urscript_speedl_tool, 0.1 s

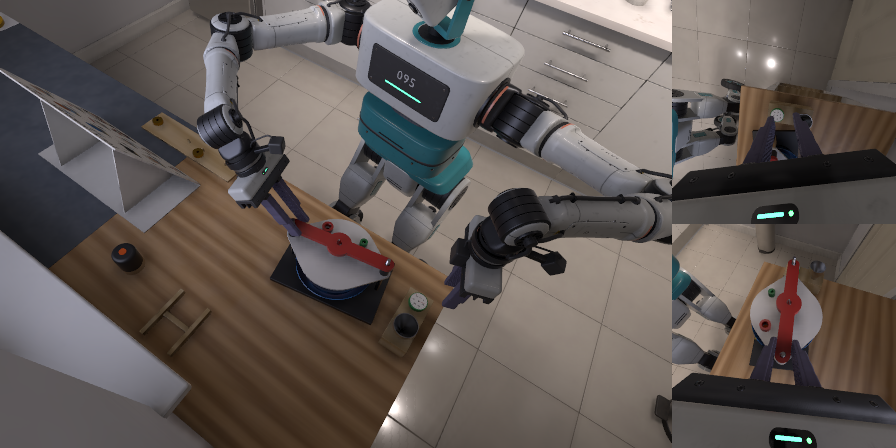R -24 689 434, 54 81 -23, -41 0 -91, 27. L 272 650 273, 0 100 0, -26 0 -97, 34. Base. Camera 1647, 7 84 54, 100 -8 0

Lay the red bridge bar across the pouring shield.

speedl(in_tool([0.000, 0.000, 0.000, 0.00, 0.00, 0.00]), a=5) # right
rq_move(164) # right
speedl(in_tool([0.000, 0.000, 0.000, 0.00, 0.00, 0.00]), a=5) # left
rq_move(188) # left
set_base([0.000, 0.000, 0.00])
